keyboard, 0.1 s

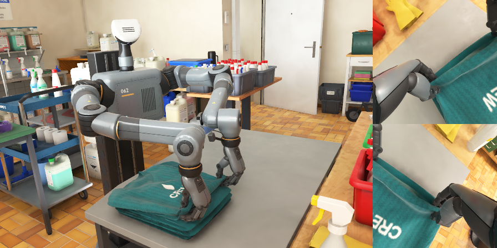R -26 508 798, -49 81 33, 66 59 -46, 6, tips 12 37 122, 24 58 124, 6 61 124, -13 56 122. L 92 509 974, -49 80 33, -66 -60 46, 2, tips 19 -41 122, 25 -60 125, 6 -59 124, -13 -53 121. Base. Camera 597, -2 29 96, 100 6 0

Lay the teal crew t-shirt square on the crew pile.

R> d1 s1 x6 thumb -1 -3 2 index 0 2 1 L> d1 f1 s1 x2 thumb 0 3 2 index 0 -2 2 ring 0 -1 0
